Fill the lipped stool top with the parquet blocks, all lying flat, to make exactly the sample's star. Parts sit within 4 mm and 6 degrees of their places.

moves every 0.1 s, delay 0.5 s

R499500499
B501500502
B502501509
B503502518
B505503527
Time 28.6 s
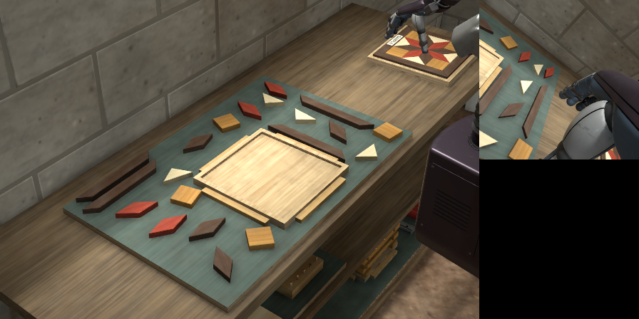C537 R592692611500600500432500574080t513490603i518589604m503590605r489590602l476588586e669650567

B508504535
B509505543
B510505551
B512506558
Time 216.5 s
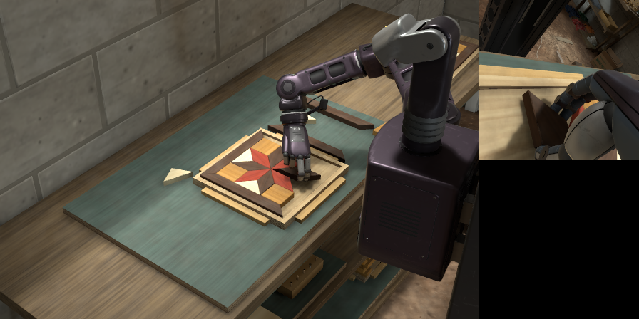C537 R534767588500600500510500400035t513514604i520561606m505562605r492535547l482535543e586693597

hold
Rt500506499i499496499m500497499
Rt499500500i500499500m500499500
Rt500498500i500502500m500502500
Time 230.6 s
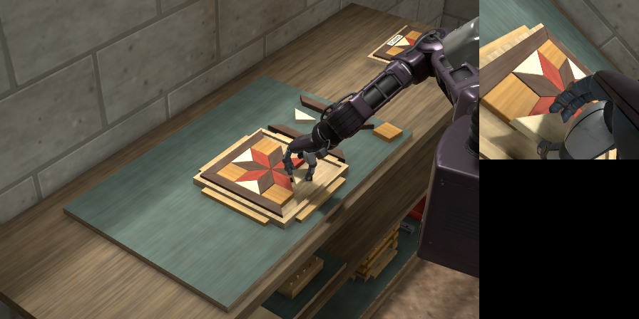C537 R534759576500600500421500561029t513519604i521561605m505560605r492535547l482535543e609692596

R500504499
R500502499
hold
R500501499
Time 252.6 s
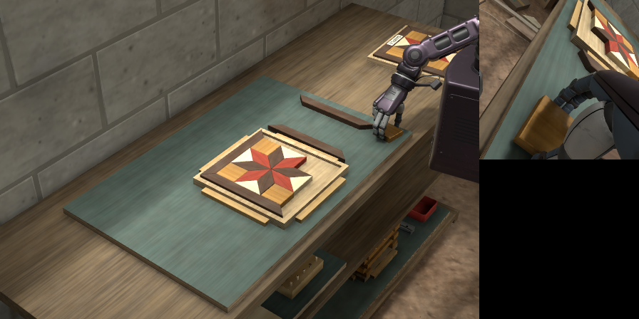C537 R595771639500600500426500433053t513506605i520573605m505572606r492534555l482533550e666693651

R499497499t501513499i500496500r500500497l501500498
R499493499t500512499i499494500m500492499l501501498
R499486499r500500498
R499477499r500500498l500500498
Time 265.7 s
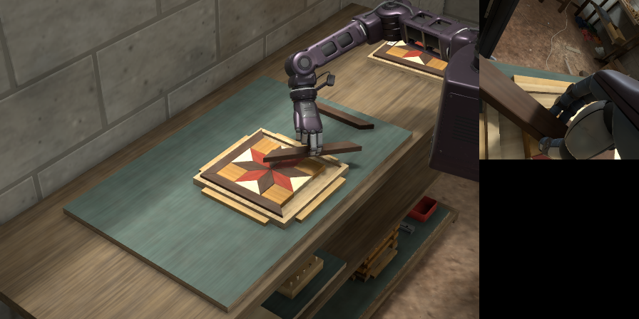C537 R541758600500600500523500403023t513522604i519558605m505558605r492535547l482535543e590696648

R499504482500486500500e484496479
R500503488500491501500
R500502494500495501500
hold
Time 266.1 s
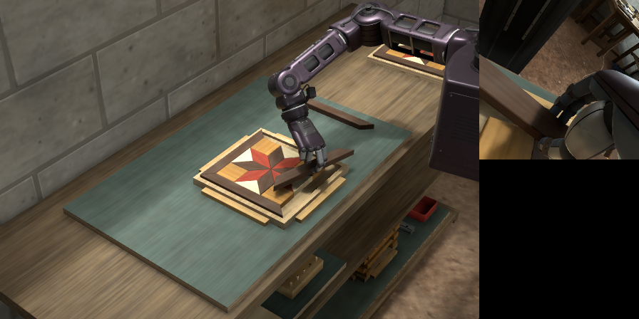C537 R540759585500600500562500421023t513522604i519558605m505558605r492535547l482535543e574692635

hold
hold
R500504500499501498500
R500508500
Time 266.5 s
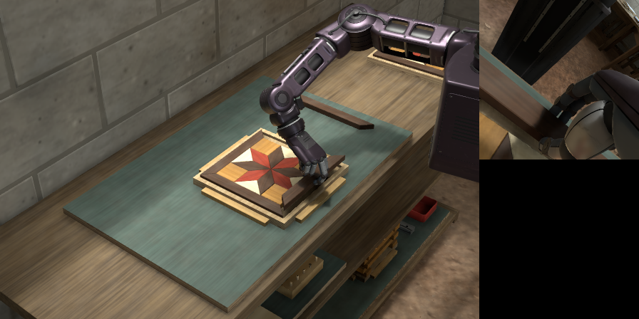C537 R539761577500600500578500437023t513522604i519558605m505558605r492535547l482535543e567690626

R500508500499501498500
R499506500
R498503501
R497501502
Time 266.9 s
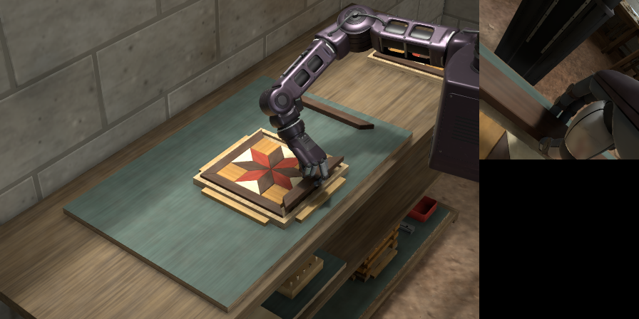C537 R539762577501600499579499438023t513522604i519558605m505558605r492535547l482535543e566691625

R497500501501500500500
R499500499502500499500
R499500498503500498500
R499500498503500498500
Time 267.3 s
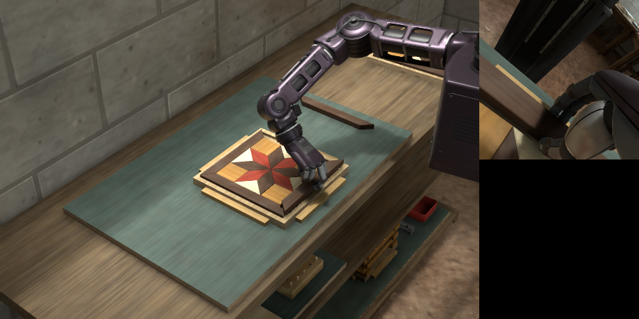C537 R539765577503600498578497438023t513522604i519558605m505558605r492535547l482535543e566694625

R499500497503500500500
R500501496502500502500
R500501496502500503500t500512497r499501500
R500501496502500504500
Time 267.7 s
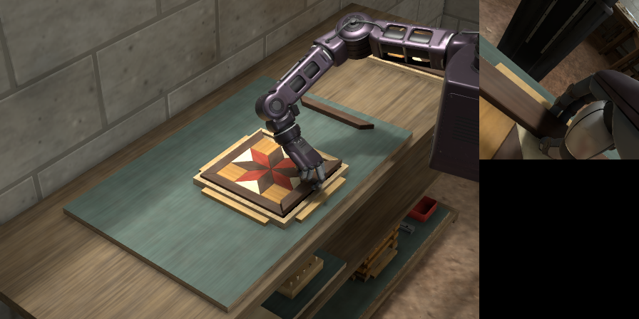C537 R538765578504600500578497438023t513523604i519558605m505559605r492535547l482535543e566694624

R500502496503500506500
R501502496504500509500
R502502497504500509500e501487503
R502502498504500508500
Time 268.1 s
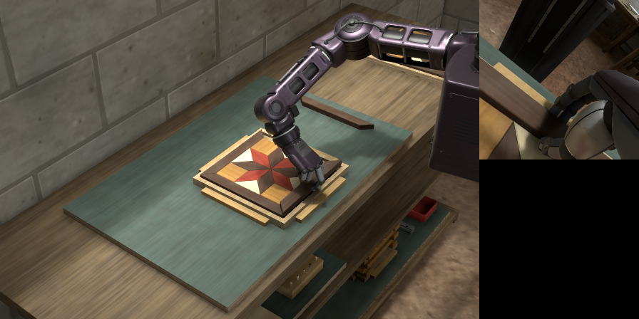C537 R538765577503600503578500438023t513522604i519558605m505558605r492535547l482535543e565694622

hold
hold
hold
Rt499506499i500496499m500497499
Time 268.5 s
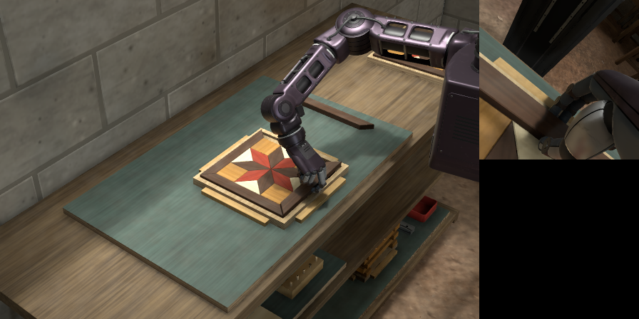C537 R538766577493599508578510438023t513522604i519558605m505558605r491536547l482535543e565691623

Rt501500500i500499500m500499500
Rt500498500i500502500m500502500
Rt500496500i500504500m500504500
hold
Rm500501500
Rt500498500
hold
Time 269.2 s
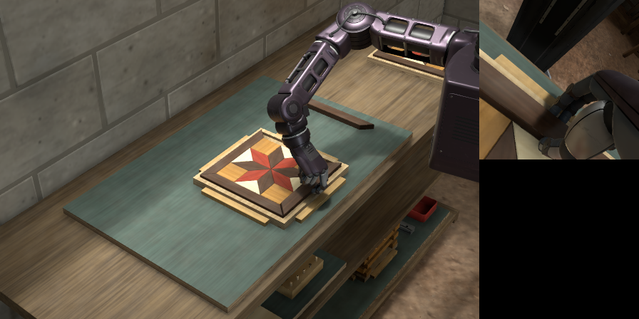C537 R538766576488599511577516438024t513522604i520558605m505559605r491536547l482535543e565688624

hold
R501498499
R500492499497500497500
R499484500491500490500t500499500r500499502l500499502
R499484500490500488500m500501500r500498503l501498503
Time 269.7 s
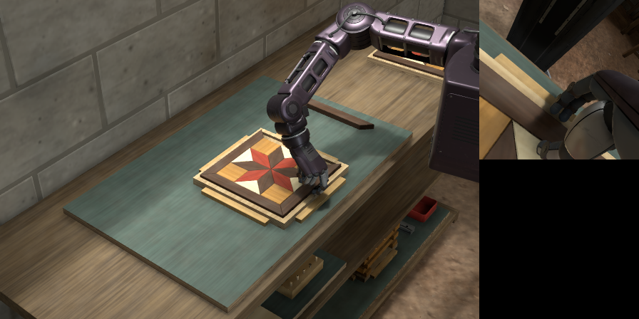C537 R538766576488599511577516438032t513518604i520562605m505562605r491536547l482535543e565688624

R499491500494500493500r500498506l501498505
Rl500500503
Rl500500503
Rr500500502
R502498505500503500500t500498500i500502500m500501500l501499502
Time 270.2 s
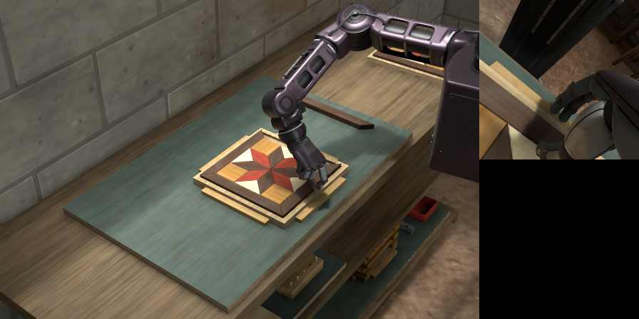C537 R538761576499600501578502438032t513517604i520562605m505562605r491535549l482534544e566690625

R505495517500510500500r500500502
R510492533501518500500m500501500
R514492546501524500500
R516493553500528500500
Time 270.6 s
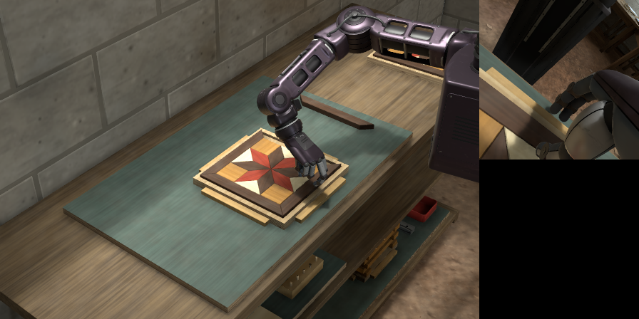C537 R538761576500600500578500437033t513517604i520562605m505563605r491534554l482533548e566691624

R516495555500529500500
R516496555500529500500
R515497554500529500500
R515498554500530500500
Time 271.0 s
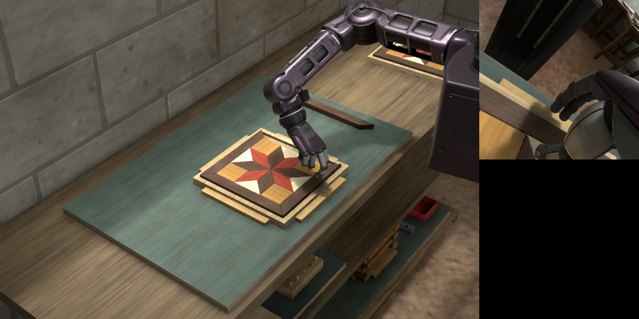C537 R541758589500600500562500421036t513515604i520564605m505564605r491534555l482533550e576689637

R515499554501529500500
R515500554501529500500
R515502554501529500500
R515504554500529500500
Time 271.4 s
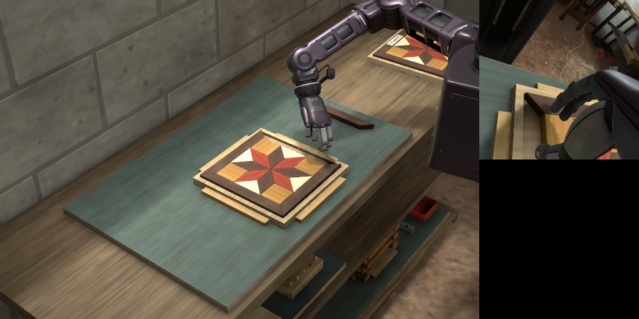C537 R548757612500600500524500403036t513515604i520564605m505564605r491534555l482533550e597688652

R515506553500529500500
R514507550501527500500e524495503
R512508543501523500500e516493501
R509508532501517500500
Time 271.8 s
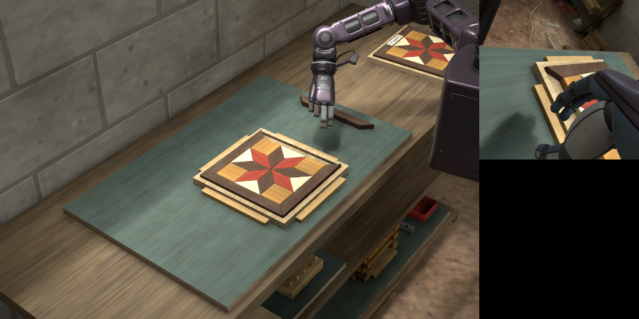C537 R553757633500600500486500401036t513515604i520564605m505564605r491534555l482533550e612689658

R506508521501512500500
R504506512501507500500
R501502504
hold
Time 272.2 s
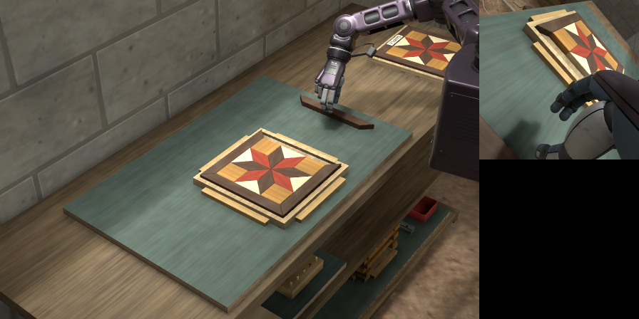C537 R559760657500600500445500416036t513515604i520564605m505564605r491534555l482533550e627689660

hold
hold
hold
R500508499498500501500
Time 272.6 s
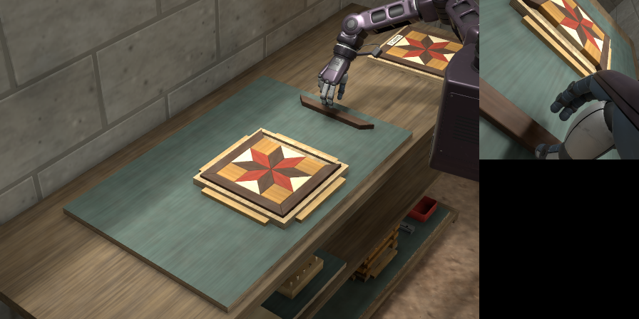C537 R561762664500600500436500424036t513515604i520564605m505564605r491534555l482533550e629691660

R500517500497500502500
R500518499
R500514499
R500509499500500500500
R500506499
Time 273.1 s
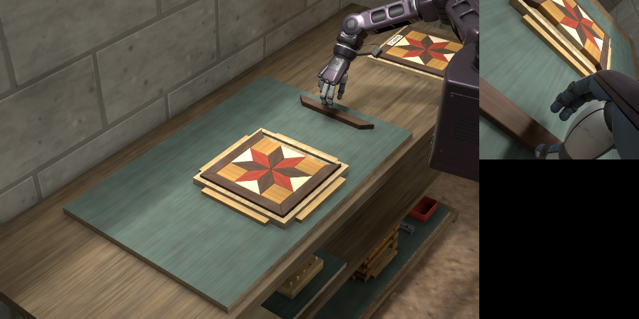C537 R561762664500600500436500423036t513515604i520564605m505564605r491534555l482533550e629691660

hold
hold
hold
Rt500511500i500488500m500489500
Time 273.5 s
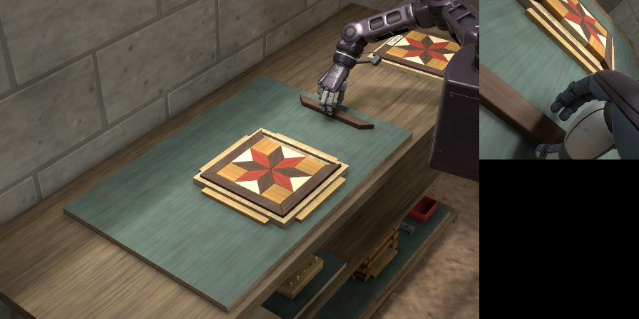C537 R561769664498600498436497423036t513515604i520564605m505564605r491534555l482533550e627695659

Rt500504500i500498500m500498500
Rt500503500i500496500m500497500
Rt500501499i500497499m500498499
Rt500507499i500493499m500495499r500500499
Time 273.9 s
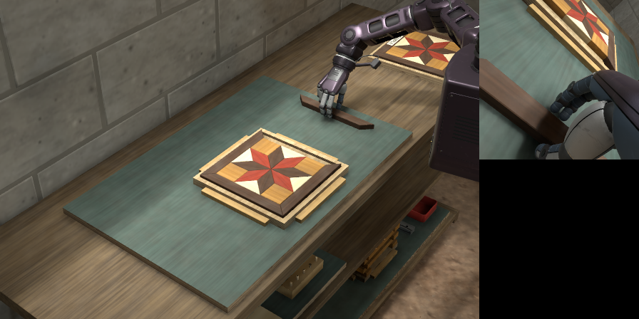C537 R561771664498600497436497423036t513515604i520564605m505564605r491534555l482533550e626696659

Rt501512497i499492498m500493498r500500497l500500498
R500497499t501514497m500494498l501500498
R500493498i499493498m500494498
R500485498501500500500r500500498l501501498
